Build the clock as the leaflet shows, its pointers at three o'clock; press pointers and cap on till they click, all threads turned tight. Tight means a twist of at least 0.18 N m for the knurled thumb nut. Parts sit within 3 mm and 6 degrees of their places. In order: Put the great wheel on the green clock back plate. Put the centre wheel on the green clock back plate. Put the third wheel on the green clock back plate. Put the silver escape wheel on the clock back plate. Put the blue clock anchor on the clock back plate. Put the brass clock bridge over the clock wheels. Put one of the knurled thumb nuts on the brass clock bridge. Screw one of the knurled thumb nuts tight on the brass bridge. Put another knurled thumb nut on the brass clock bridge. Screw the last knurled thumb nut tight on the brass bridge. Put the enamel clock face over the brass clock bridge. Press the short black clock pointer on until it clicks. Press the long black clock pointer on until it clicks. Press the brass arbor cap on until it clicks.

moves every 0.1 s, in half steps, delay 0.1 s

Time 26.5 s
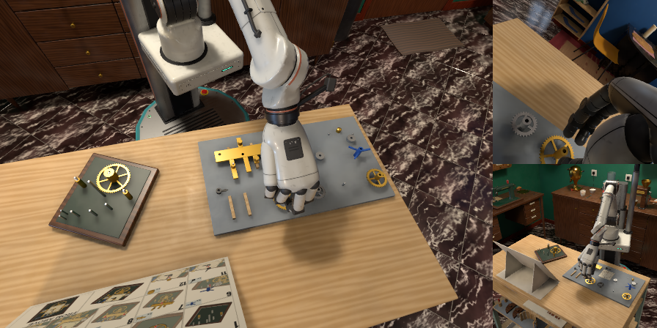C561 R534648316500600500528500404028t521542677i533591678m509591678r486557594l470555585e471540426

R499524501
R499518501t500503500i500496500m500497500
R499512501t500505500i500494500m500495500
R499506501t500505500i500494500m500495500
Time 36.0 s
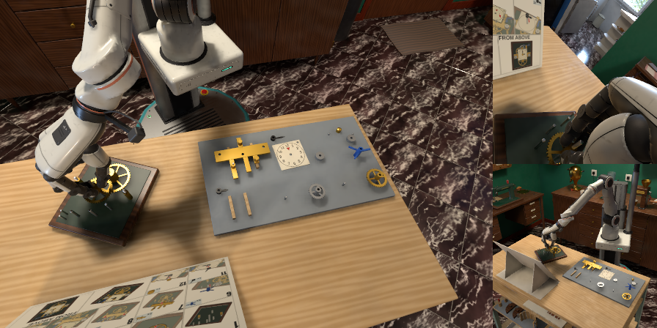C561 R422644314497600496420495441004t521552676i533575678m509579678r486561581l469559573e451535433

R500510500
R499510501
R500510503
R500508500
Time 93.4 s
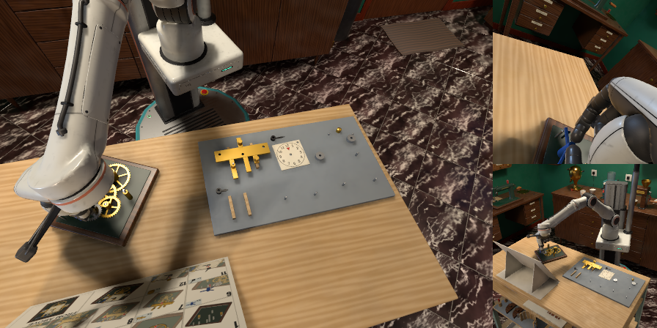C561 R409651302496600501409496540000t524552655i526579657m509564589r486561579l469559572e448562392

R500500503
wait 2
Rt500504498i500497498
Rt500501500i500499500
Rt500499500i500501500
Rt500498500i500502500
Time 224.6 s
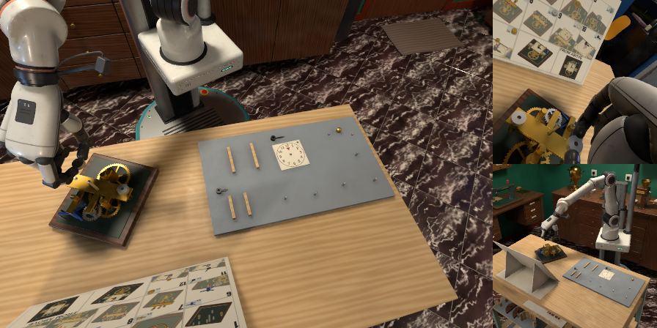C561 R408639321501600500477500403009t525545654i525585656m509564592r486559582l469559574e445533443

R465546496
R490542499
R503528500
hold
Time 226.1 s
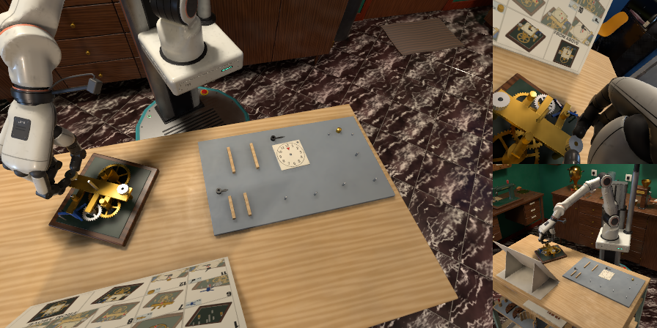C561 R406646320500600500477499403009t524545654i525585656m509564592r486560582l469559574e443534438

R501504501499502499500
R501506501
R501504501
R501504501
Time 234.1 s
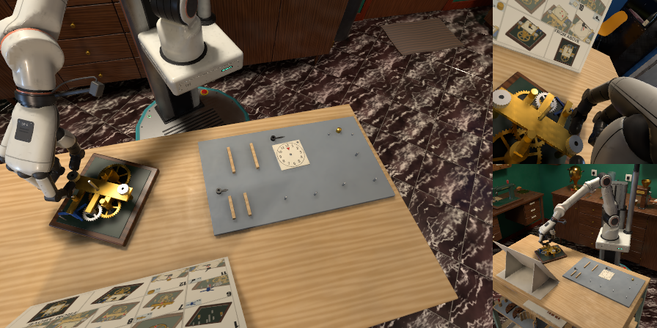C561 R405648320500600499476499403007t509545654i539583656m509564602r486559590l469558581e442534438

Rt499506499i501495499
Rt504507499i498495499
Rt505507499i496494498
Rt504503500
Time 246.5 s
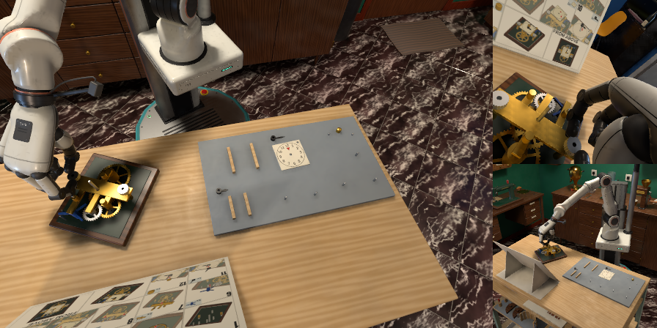C561 R405648320500600499476499403002t512550654i535582657m509564602r486559590l469558581e442534438

Rt509500499i494497498
Rt509501499i494497498
Rt509502499i495497498
Rt508503499i497496498
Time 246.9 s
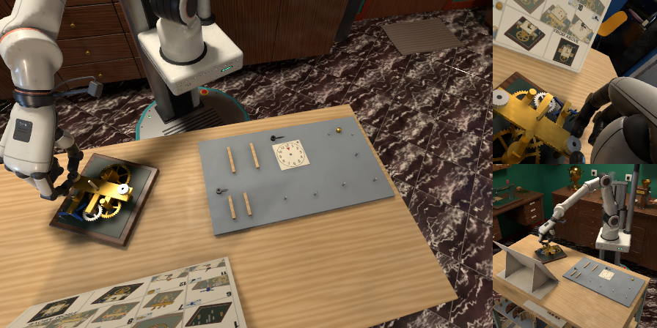C561 R405648320500600499476499403007t519546654i527585656m509564602r486559590l469558581e442534438

Rt504499500i498501500
Rt503496500i500504500
Rt501495500i500505500
Rt497497500i503503500
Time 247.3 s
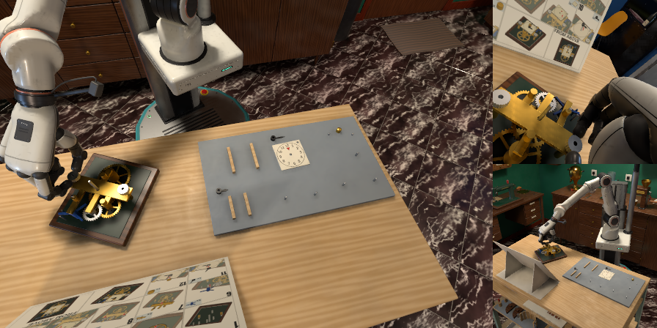C561 R406649320501600499476499403013t523542654i526588656m509564602r486559590l469558581e442534438

Rt491500500i508500500
Rt487504500i512496500
Rt488506500i511494500
Rt494506500i506494500
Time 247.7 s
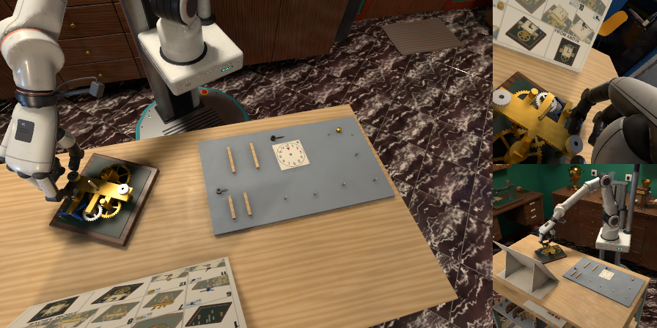C561 R405648320500600499476499403009t509544654i538585656m509564602r486559590l469558581e442534438

Rt501506499i501495499
Rt504507499i497494499
Rt505507499i496494498
Rt504503500
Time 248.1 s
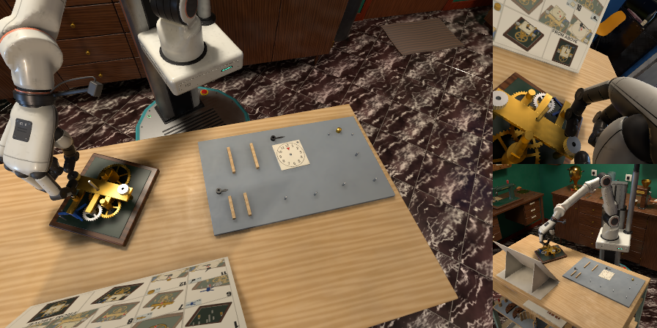C561 R406648320501600498476499403000t510551654i538581656m509564602r486559590l469558581e442534438

Rt505501500i497496498
Rt506500499i496497498
Rt507500499i494498498
Rt509500499i494498498
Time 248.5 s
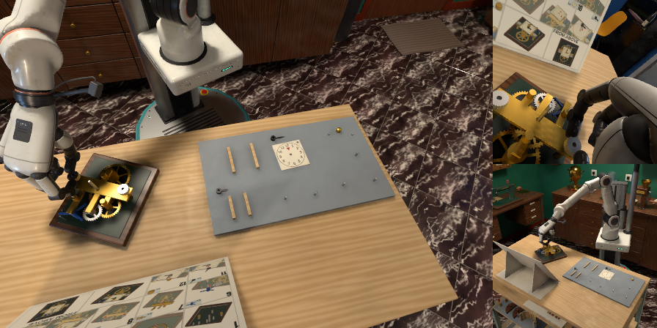C561 R405648320500600499476499403004t514548654i533583657m509564602r486559590l469558581e442534438

Rt509501499i494497498
Rt509502499i495497498
Rt508503499i496496498
Ri498496498
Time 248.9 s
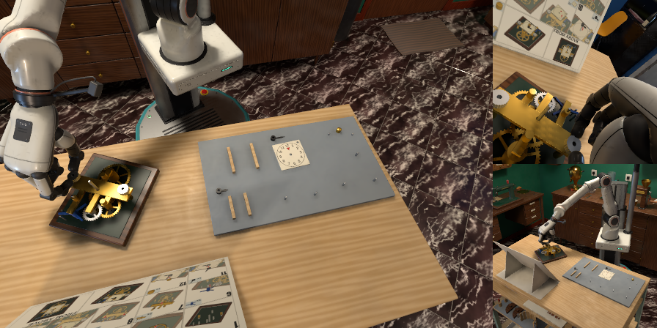C561 R405648320500600499476499403008t520545654i527585656m509564602r486559590l469558581e442534438

Rt503497500i499502500
Rt502495500i500505500
Rt500496500i502505500
R501500501t494498500i506502500
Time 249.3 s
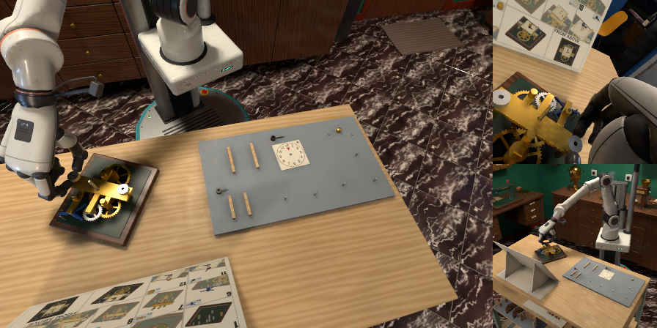C561 R406649320501600499476499403014t523541654i526589656m509564602r486559590l469558581e442534438

Rt488502500i510497500
Rt487506500i512494500
Rt491507500i508494500
Rt498506500i503495500
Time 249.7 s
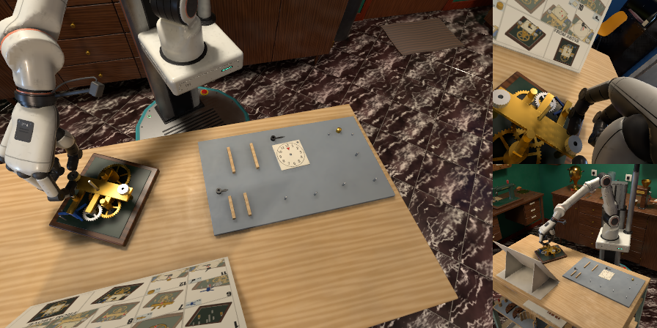C561 R405648320500600499476499403006t508546654i539583656m509564602r486559590l469558581e442534438

Rt503506499i499495499
Rt505507499i497494498
Rt504504499i496495498
Rt504502499i496496498
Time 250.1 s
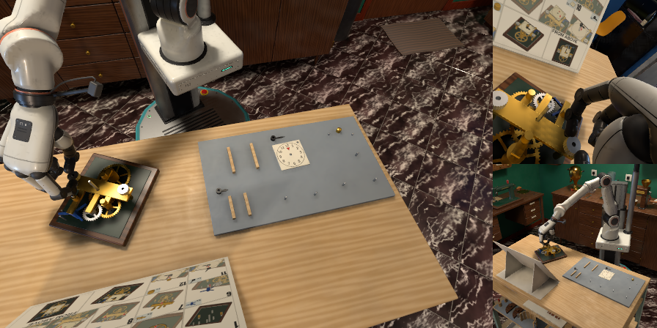C561 R405648320501600498476499403000t511551654i538581656m509564602r486559590l469558581e442534438

Rt505501499i496497498
Rt506500499i495497498
Rt508500499i494498498
Rt509500499i494498498
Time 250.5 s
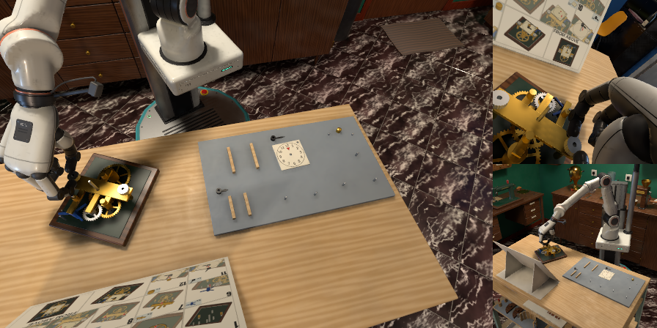C561 R405648320500600499476499403005t514548654i532584657m509564602r486559590l469558581e442534438

Rt510501499i495497498
Rt509503499i496496498
Ri497496498
Rt504498500i498501500
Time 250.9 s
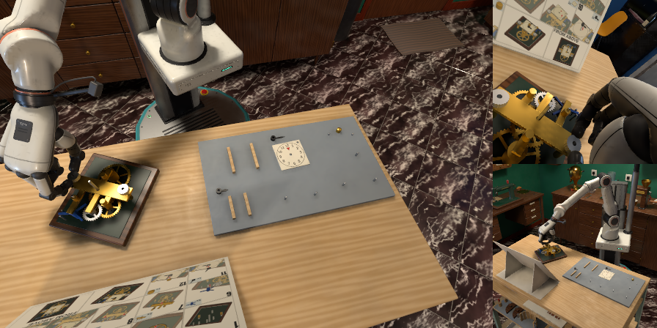C561 R405648320500600499476499403008t521545654i526585656m509564602r486559590l469558581e442534438

Rt502496500i499504500
Rt501495500i501505500
R501498501t496497500i504503500
Rt490501500i509499500
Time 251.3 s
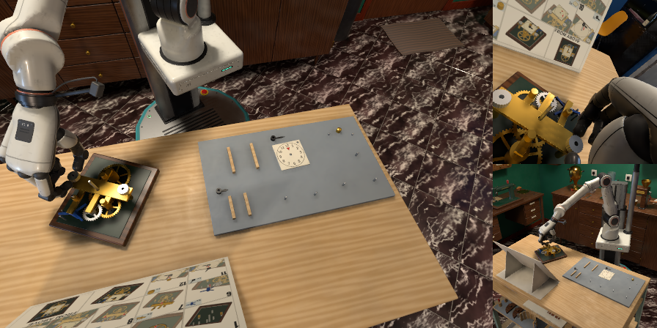C561 R406649320501600499476499403015t522540654i527589656m509564602r486559590l469558581e442534438

Rt487505500i512495500
Rt489506500i511494500
Rt495506500i505494500
Rt501506499i500495499
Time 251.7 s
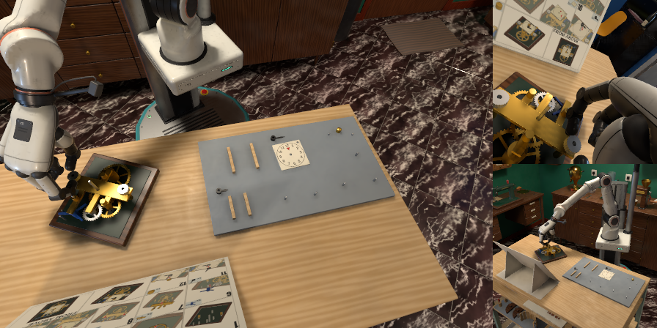C561 R405648320501600498476499403004t508547654i540582656m509564602r486559590l469558581e442534438

Rt504507499i496494498
Rt505505499
hold
Rt505501499i497497498
Rt506500499i495497498
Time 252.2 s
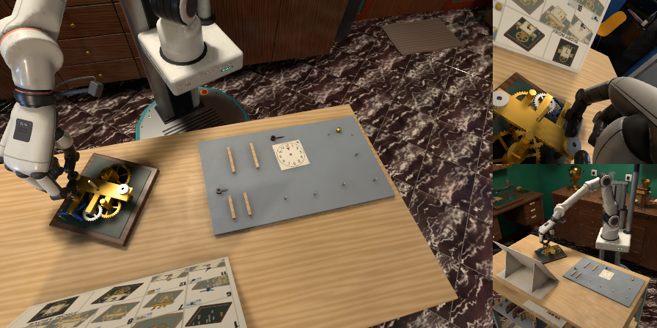C561 R406648320501600499476499403000t511551653i537581656m509564602r486559590l469558581e442534438

Rt508500500i494498498
Rt509500500i494498498
Rt509501499i494497498
Rt509502499i495497498
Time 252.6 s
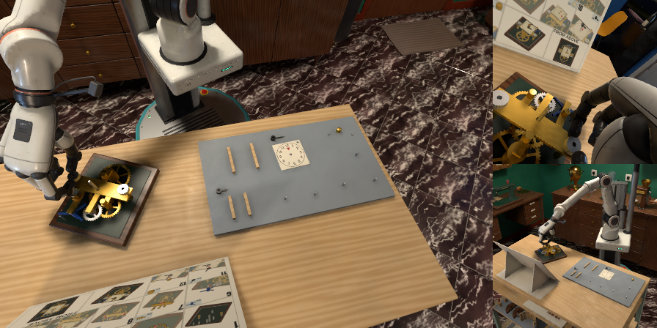C561 R405648320500600499476499403006t516547654i531584657m509564602r486559590l469558581e442534438

Ri496496498
Rt504499500i497500500
Rt502497500i499503500
Rt502495500i500505500
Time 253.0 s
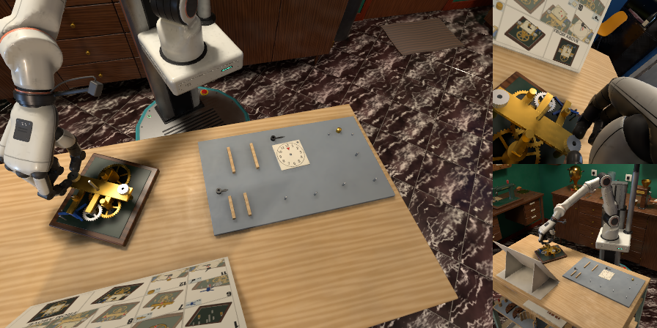C561 R406648320501600499476499403009t522544654i525585657m509564602r486559590l469558581e442534438

Rt499496500i503504500
Rt493499500i508501500
Rt488503500i512496500
Rt487506500i512494500
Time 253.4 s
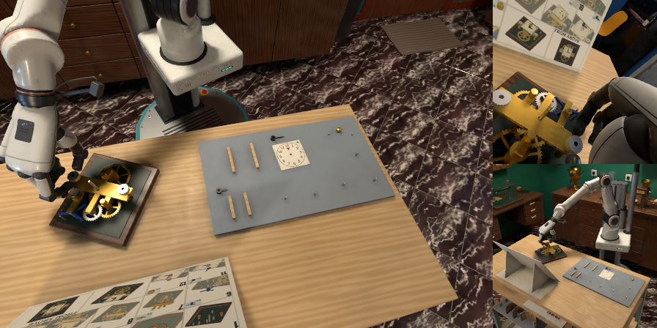C561 R406648320500600499476499403015t518541654i532589657m509564602r486559590l469558581e443534438

Rt492507500i506494499
Rt498507499i501495499
Rt504507499i498494499
Rt505506499i496494499
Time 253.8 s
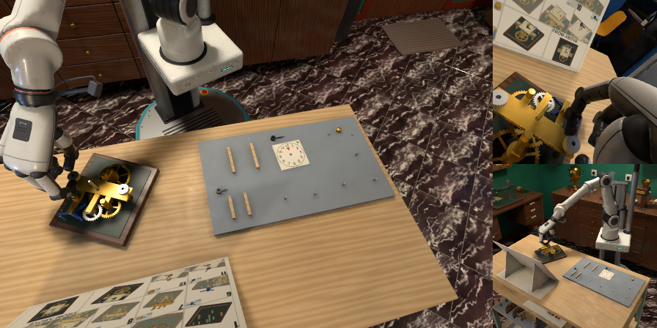C561 R405648320501600498476499403002t508549654i539582656m509564602r486559590l469558581e442534438

Rt505503500
Rt504501500i496496498
Rt506500500i496497498
Rt507500499i495497497
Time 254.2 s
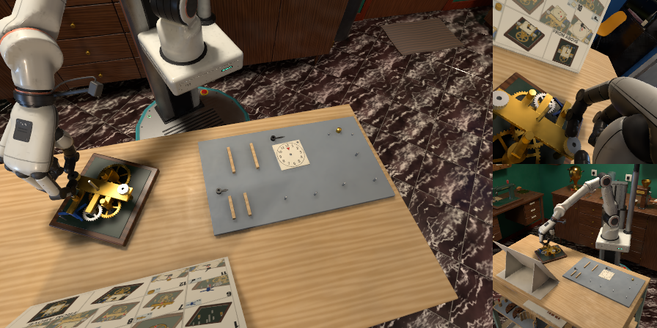C561 R406648320500600499476499403001t511550654i536582657m509564602r486559590l469558581e442534438

Rt508500499i494498498
Rt509501499i494497498
Rt509502499i495497498
Rt509503499i496496498
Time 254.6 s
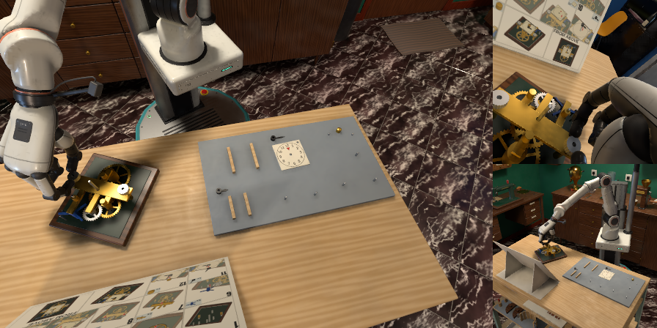C561 R405648320500600499476499403007t518546654i528584657m509564602r486559590l469558581e442534438

hold
Rt504498500i499502500
Rt502495500i500505500
Rt501495500
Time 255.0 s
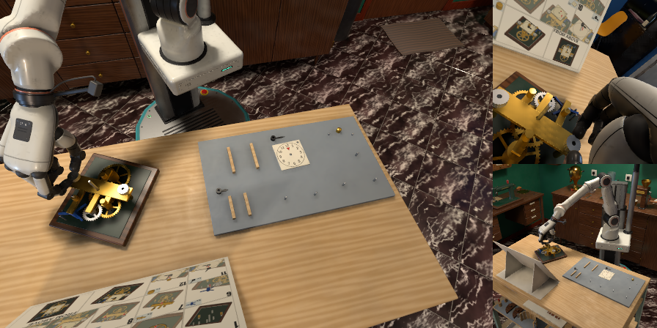C561 R406648320501600499476499403011t523543654i526587657m509564602r486559590l469558581e442534438

Rt495498500i505502500
Rt489502500i510498500
Rt487505500i513495500
Rt490506499i509494499
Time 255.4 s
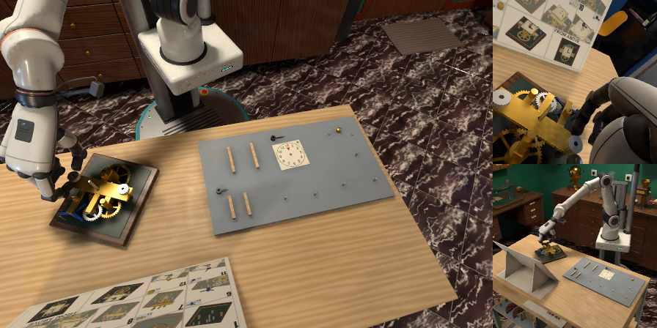C561 R406648320500600499476499403011t512543654i536586657m509564602r486559590l469558581e443534438

Rt496506499i503495499
Rt502507499i499495499
Rt505507500i497494499
Rt505504500i496495499
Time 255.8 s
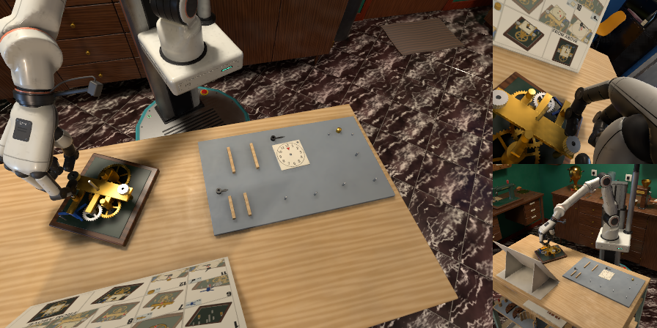C561 R405648320501600498476499403000t510551654i539581656m509564602r486559590l469558581e442534438

Rt504502500
Rt505501499i496497498
Rt506500499i495497498
Rt508500499i495498498
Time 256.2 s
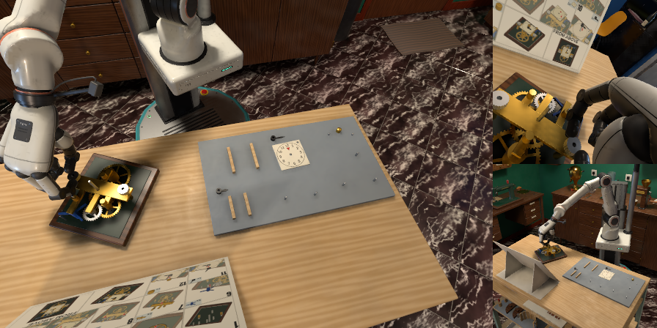C561 R406648320500600499476499403002t512550654i535582657m509564602r486559590l469558581e442534438

Rt509501499i495497498
Rt509502499i495497498
Rt509502499i495497498
Ri496496498
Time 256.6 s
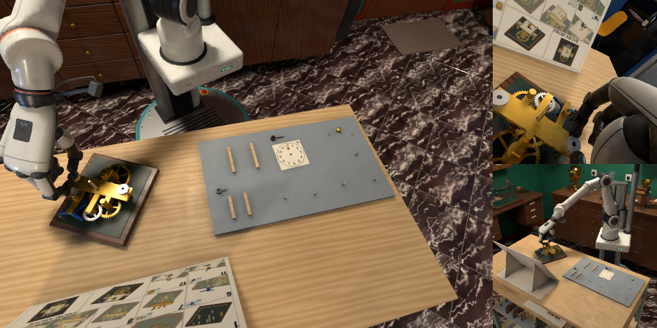C561 R405648320500600499476499403007t518546654i529584657m509564602r486559590l469558581e442534438

Rt504499500i497501500
Rt503496500i500504500
Rt502495500i500505500
Rt497497500i503503500
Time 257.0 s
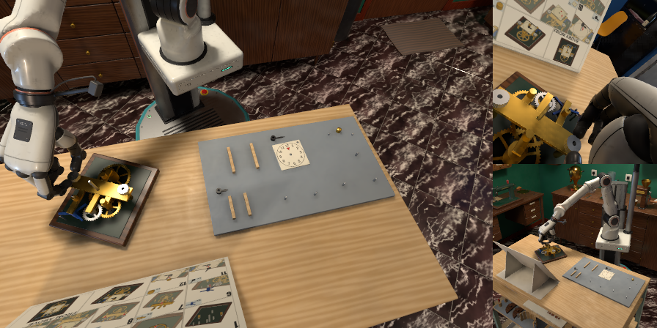C561 R406648320501600499476499403013t523542654i526588657m509564602r486559590l469558581e442534438

Rt491500500i508500500
Rt487504500i512496500
Rt488506500i511494500
Rt494506500i506494499
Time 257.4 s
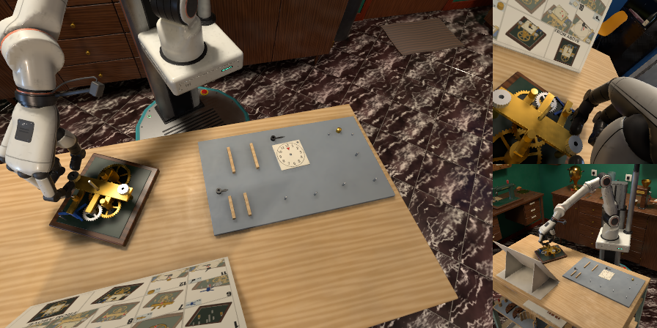C561 R406648320500600499476499403011t511543654i536586657m509564602r486559590l469558581e442534438

Rt500506499i501495499
Rt504507499i497494499
Rt505507499i496494499
Rt504503500
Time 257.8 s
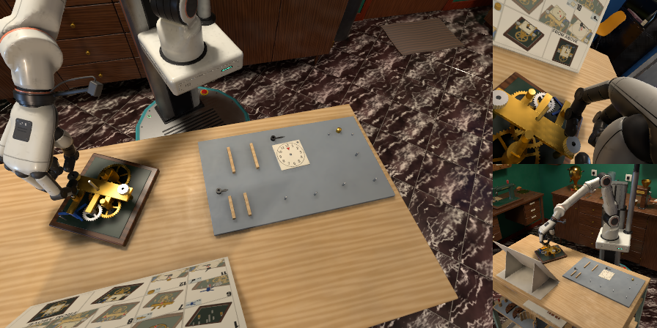C561 R406648320501600498476499403000t510551654i538580656m509564602r486559590l469558581e442534438

Rt505501500i497497498
Rt506501499i496497498
Rt507500499i494498498
Rt508500499i494498498
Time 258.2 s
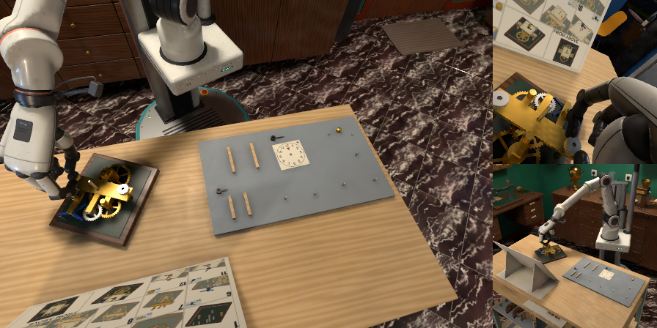C561 R406648320500600499476499403003t513549654i534582657m509564602r486559590l469558581e442534438

Rt509501499i494498498
Rt509502499i495497498
Rt508503499i496496498
Rt507504498i498496498
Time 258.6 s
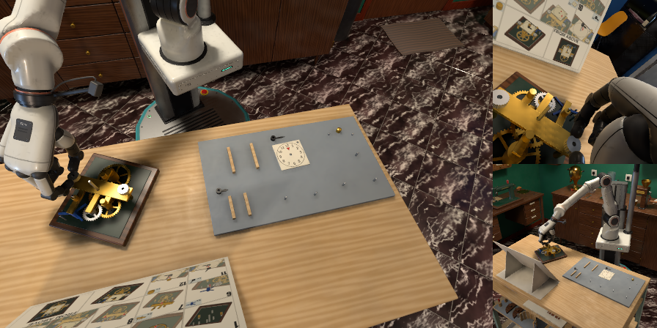C561 R405648320500600499476499403008t520545654i526584657m509564602r486559590l469558581e442534438

Rt503497500i499503500
Rt502495500i500505500
Rt500496500i502505500
Rt494499500i506502500
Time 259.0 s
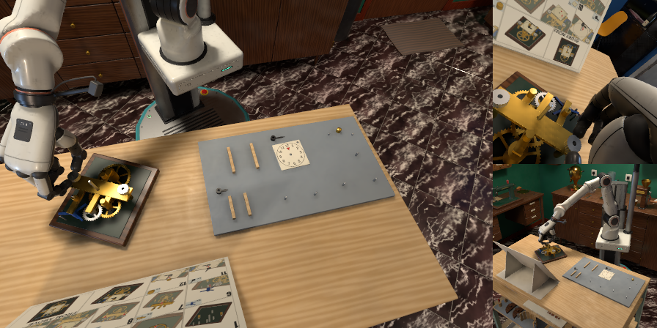C561 R406648320501600499476499403013t523541654i526588657m509564602r486559590l469558581e442534438

Rt489502500i511497500
Rt487505500i512494500
Rt491506500i508494499
Rt497506499i502495499
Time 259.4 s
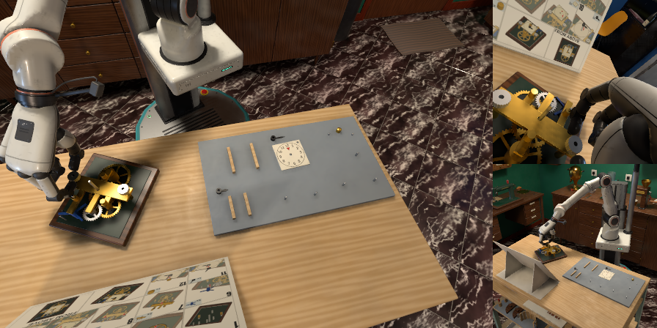C561 R405648320500600499476499403007t508545654i539583656m509564602r486559590l469558581e442534438

Rt502507499i498495499
Rt505507499i497494499
Rt505504500i497495499
R503502503i497497499
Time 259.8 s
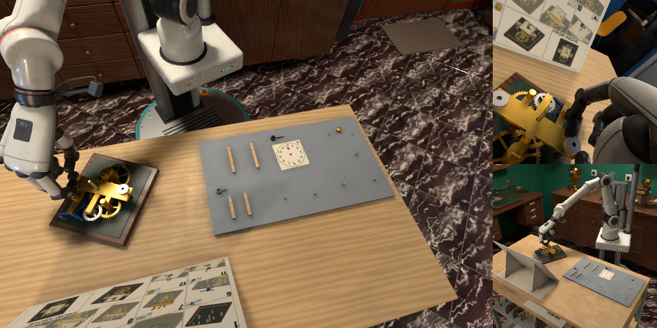C561 R406648320501600499476499403000t510551654i538580656m509564602r486559590l469558581e442534438

Rt505501499i496497498
Rt507500499i495498498
Rt508500499i494498498
Rt509501499i494498498
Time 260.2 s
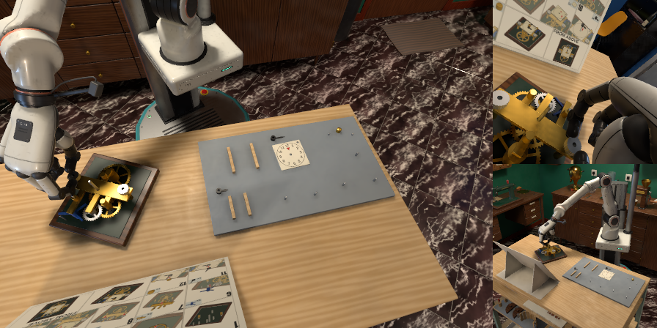C561 R406648320500600499476499403004t514548654i533583657m509564602r486559590l469558581e442534438

Rt509502499i494497498
Rt509503499i496497498
Ri497497498
Rt504498500i499502500
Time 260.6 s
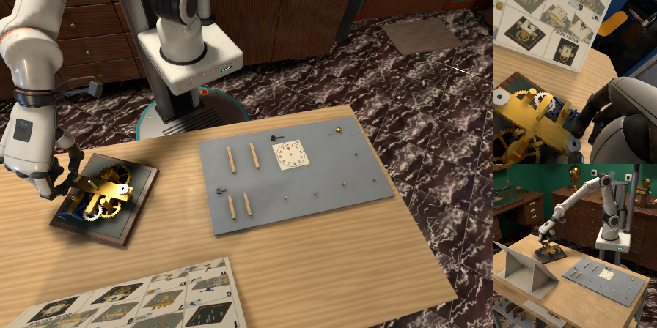C561 R405648320500600499476499403008t521545654i526584656m509564602r486559590l469558581e442534438

Rt502496500i499505500
Rt501495500i500505500
Rt497497500i504503500
Rt491501500i510499500
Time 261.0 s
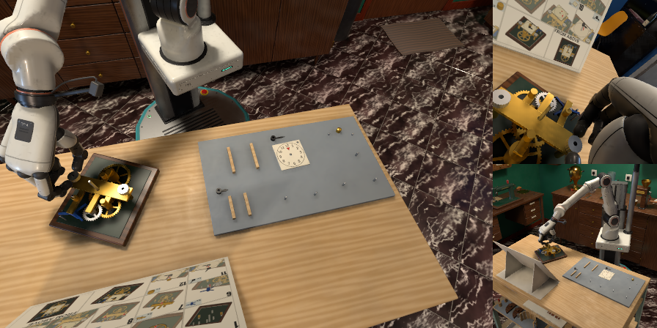C561 R406649320501600499476499403015t522540654i527590656m509564602r486559590l469558581e442534438

Rt487505500i513495500
Rt488506500i510494500
Rt495506500i504494500
R504500501t501506499i500495499
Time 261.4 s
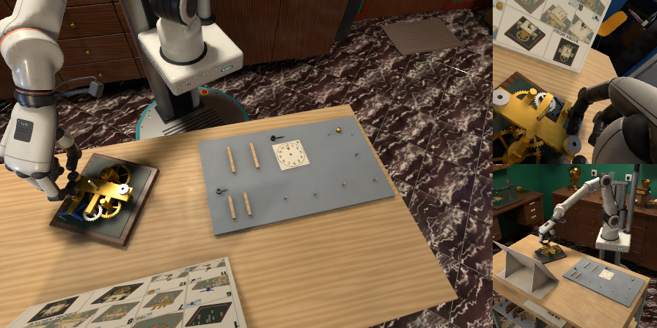C561 R405648320501600499476499403006t508546654i539583656m509564602r486559590l469558581e442534438

Rt505507499i497494499
Rt505505500i496495499
Rt504503500
Rt505502499i497497498
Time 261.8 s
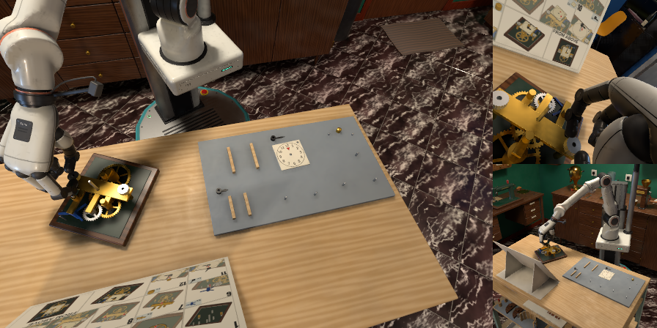C561 R406648320501600499476499403000t510551654i537580657m509564602r486559590l469558581e442534438

Rt506501499i496498498
Rt508500499i495498498
Rt509501499i494498498
Rt509501499i494498498
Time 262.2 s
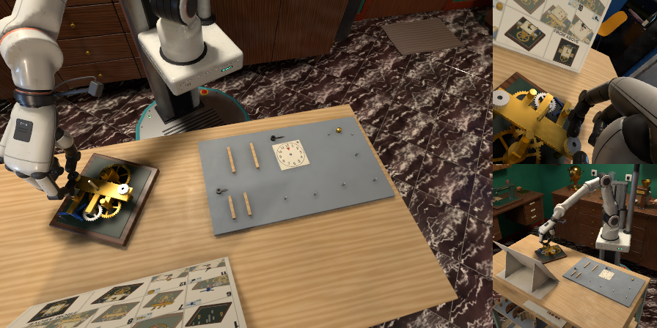C561 R405648320500600499476499403005t515547654i532583657m509564602r486559590l469558581e442534438

Rt509502499i495497498
Rt508503498i496497498
Rt505499500i498501500
Rt503496500i499503500
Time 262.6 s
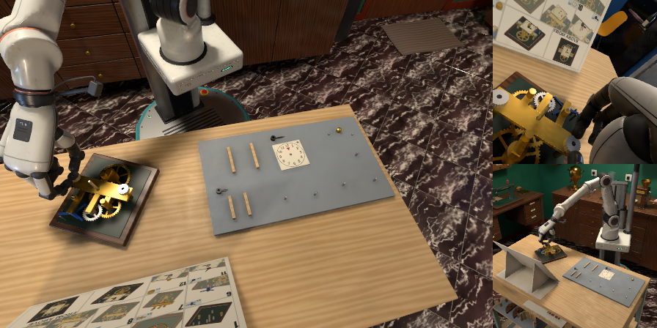C561 R405648320500600499476499403008t521545654i526584656m509564602r486559590l469558581e442534438

Rt502495500i500505500
Rt498497500i502504500
Rt492500500i507501500
Rt488503500i512497500
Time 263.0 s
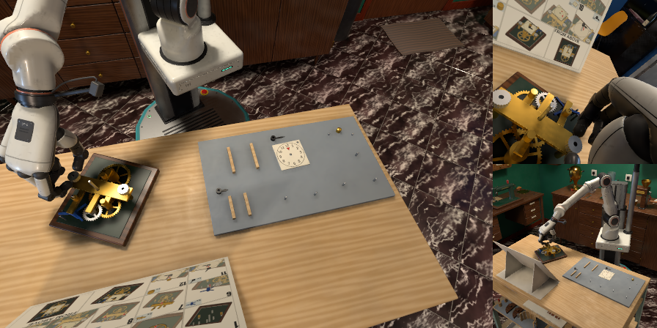C561 R406648320501600499476499403015t521541654i527590656m509564602r486559590l469558581e443534438

Rt488506500i512494500
Rt493506500i507494500
Rt498506499i501495499
Rt503507499i497495499
